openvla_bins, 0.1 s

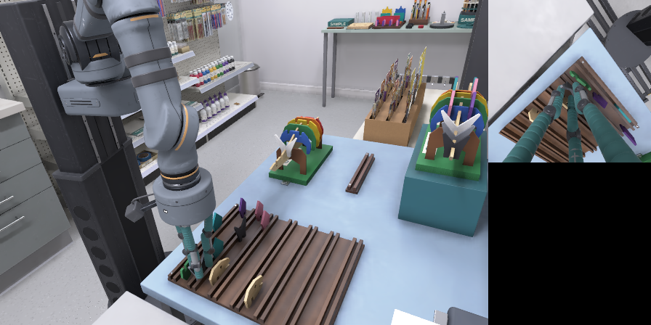R -87 201 665, 9 86 49, -86 -19 48, 21. Base. Camera 1342, -9 -86 -49

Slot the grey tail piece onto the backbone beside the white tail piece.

128 129 128 128 128 128 42 128 128 128
